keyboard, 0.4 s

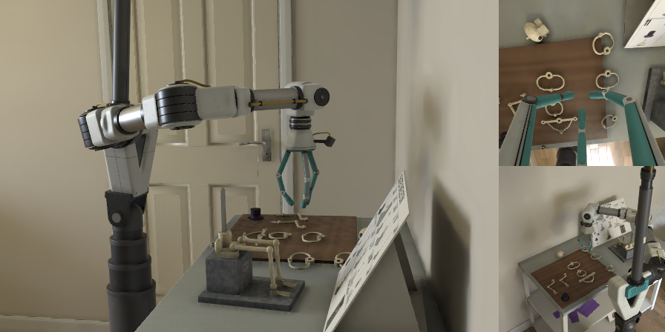R 133 339 1482, -1 100 0, -74 -1 -68, 35, tips 0 -24 200, 20 11 199, -20 12 199. Camera 485, 0 16 99, 100 3 0

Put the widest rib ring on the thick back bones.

> d47 f39 w64
